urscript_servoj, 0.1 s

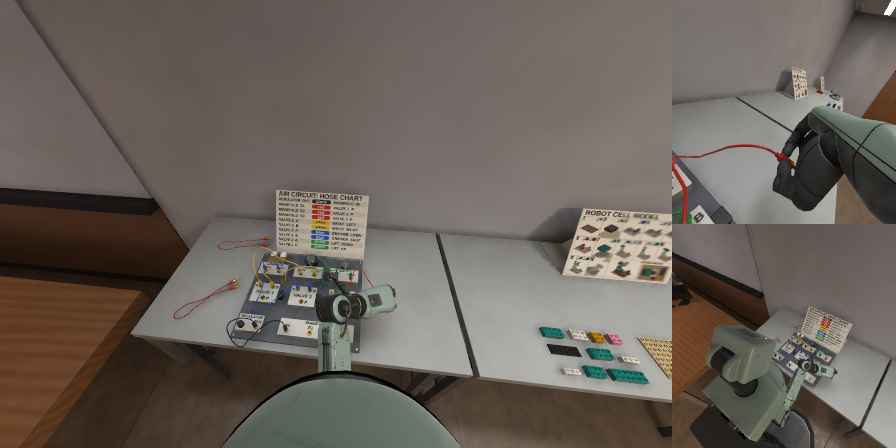R joints -5 -8 123 -47 -85 77, 515 -121 146, 36 -16 -92, 22 -94 25, 0, tips 22 43 128, 24 68 131, 8 54 76, -13 52 68. Torso joints 755. Base. Head 3 44. Camera 112 4 889, 72 4 -70, 5 -100 0
servoj([-0.0825, -0.1335, 2.1401, -0.8153, -1.4913, 1.3395])
rq_move(255)
set_thumb([0.022, 0.043, 0.128])
set_index([0.024, 0.068, 0.131])
set_middle([0.008, 0.054, 0.076])
set_ring([-0.013, 0.052, 0.068])
set_torso([0.755])
set_base([0.000, 0.000, 0.0000])
set_head([0.0527, 0.7694])

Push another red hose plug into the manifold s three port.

servoj([-0.1928, -0.1484, 2.1399, -0.8946, -1.5336, 1.6448])
set_thumb([0.025, 0.060, 0.119])
set_index([0.029, 0.049, 0.118])
set_ring([-0.013, 0.052, 0.067])
set_base([0.000, 0.000, -0.0002])
